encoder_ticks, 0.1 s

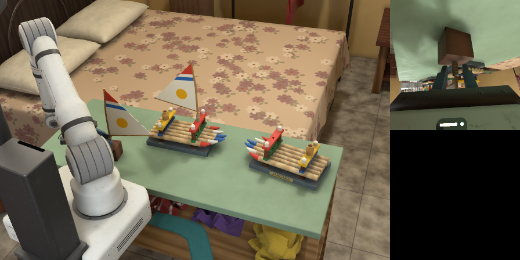R joints -59 47 121 -66 52 -14, 401 250 82, 52 -53 -67, 72 69 1, 31. Torso joints 568. Camera -648 -779 1154, 69 42 -59, 48 -87 -6
1382,2577,3428,1297,2638,1889,31,568

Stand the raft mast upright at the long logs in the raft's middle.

1388,2582,3428,1286,2635,1895,31,568
